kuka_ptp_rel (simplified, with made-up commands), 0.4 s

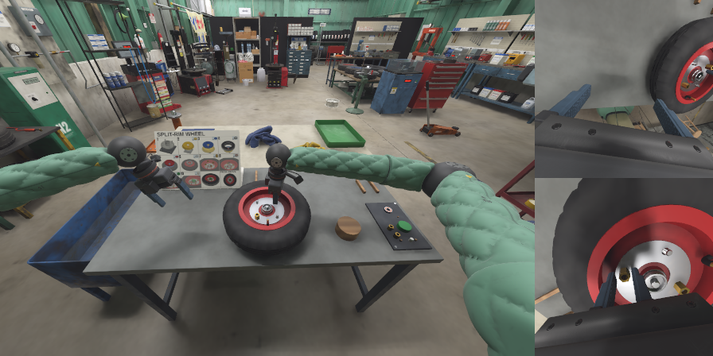R joints 75 37 -85 114 -102 91 2, 672 -64 886, 0 0 -100, -96 28 0, 27. L joints 74 72 -76 126 -83 76 48, 603 303 968, 0 -34 -94, -6 -94 34, 110. Torso joints 657. Base. Camera 148 -1 1427, 77 -4 -63, -5 -100 0

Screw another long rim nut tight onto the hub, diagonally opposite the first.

R: PTP_REL {A1 2.97, A2 -0.06, A3 -3.48, A4 0.00, A5 1.36, A6 -2.07, A7 -47.07}
L: PTP_REL {A1 0.04, A2 0.02, A3 0.03, A4 0.00, A5 0.06, A6 0.05, A7 0.00}
